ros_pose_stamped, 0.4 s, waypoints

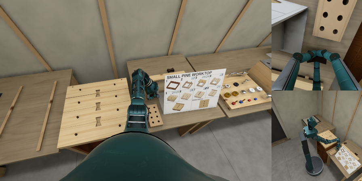R 554 -148 64, -6 -14 -99, 16 98 -15, 11, tips 0 -7 151, 6 4 152, -24 14 152. Base. Camera 103 -4 798, 58 -3 -82, -6 -100 0
pose: {position: {x: 0.5544, y: -0.1478, z: 0.0643}, orientation: {x: -0.085, y: -0.994, z: 0.071, w: 0.023}}
gripper: {position: 0.0110}
thumb: {thumb_x: 0.0000, thumb_y: -0.0069, thumb_z: 0.1514}
index: {index_x: 0.0063, index_y: 0.0036, index_z: 0.1519}
middle: {middle_x: -0.0236, middle_y: 0.0136, middle_z: 0.1523}
base: {forward: 0.0000, left: 0.0000, turn_left: 0.000}

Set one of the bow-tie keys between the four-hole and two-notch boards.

pose: {position: {x: 0.5765, y: -0.0186, z: 0.1320}, orientation: {x: 0.142, y: -0.984, z: 0.106, w: 0.017}}
gripper: {position: 0.0000}
thumb: {thumb_x: 0.0000, thumb_y: -0.0004, thumb_z: 0.1482}
index: {index_x: -0.0033, index_y: -0.0018, index_z: 0.1460}
middle: {middle_x: -0.0122, middle_y: 0.0073, middle_z: 0.1479}
